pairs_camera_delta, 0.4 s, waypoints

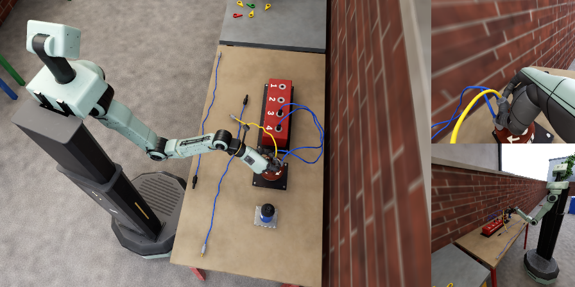R 265 71 1448, 79 0 62, 38 79 -49, 4, tips 21 40 128, 24 71 132, 8 54 75, -14 52 67. Base. Camera 2345, -6 -48 -88

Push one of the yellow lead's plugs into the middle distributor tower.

position x=+0 y=+0 z=+0 grip=-4 thumb thumb_x=+5 thumb_y=+15 thumb_z=-7 index index_x=+3 index_y=-16 index_z=-10 middle middle_x=+0 middle_y=+1 middle_z=+0 ring ring_x=+0 ring_y=+0 ring_z=-1 | base forward=+0 left=+0 turn_left=+0.0
